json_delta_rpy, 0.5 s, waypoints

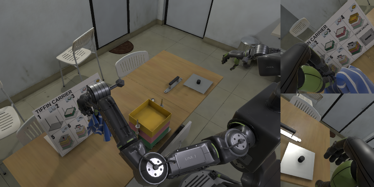R 422 -378 268, 22 -1 -98, 98 1 22, 48, tips 15 15 124, 21 78 125, 4 79 125, -13 79 122, -28 81 109. L 498 516 377, -1 -1 -100, -100 -4 1, 0, tips 13 -37 125, 21 -48 125, 4 -50 124, -13 -47 122, -28 -49 109. Base. Camera -86 736 1058, 56 -45 -69, -61 -79 1

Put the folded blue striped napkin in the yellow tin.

{"right": {"position": {"x": 0.6, "y": 0.0, "z": -0.3}, "thumb": {"thumb_x": -0.5, "thumb_y": -0.7, "thumb_z": -0.2}, "index": {"index_x": 0.1, "index_y": 0.6, "index_z": 0.0}, "middle": {"middle_x": 0.0, "middle_y": 0.0, "middle_z": 0.1}, "ring": {"ring_x": 0.5, "ring_y": -0.2, "ring_z": -0.1}, "little": {"little_x": -0.1, "little_y": 0.1, "little_z": 0.0}}, "left": {"position": {"x": 0.3, "y": -0.1, "z": 0.0}, "thumb": {"thumb_x": 3.9, "thumb_y": -19.5, "thumb_z": -6.6}, "index": {"index_x": -1.2, "index_y": 9.1, "index_z": -3.9}, "middle": {"middle_x": 0.3, "middle_y": 2.3, "middle_z": -1.1}, "ring": {"ring_x": 0.0, "ring_y": -0.8, "ring_z": -0.2}, "little": {"little_x": 0.1, "little_y": -0.2, "little_z": 0.0}}, "base": {"forward": 32.9, "left": -144.7, "turn_left": 2.8}}
